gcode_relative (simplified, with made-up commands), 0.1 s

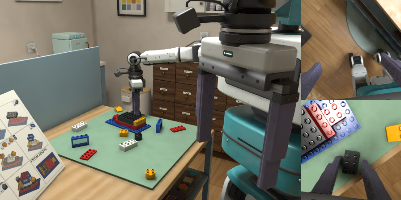R 155 -706 873, 0 0 -100, -22 -98 0, 45. L 339 155 1145, 0 0 -100, 0 -100 0, 128. Base. Camera 599 431 1354, -39 -86 -33, -91 42 0

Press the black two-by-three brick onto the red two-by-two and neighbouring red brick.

T1 G91 G1 X0.0 Y0.0 Z-1.0
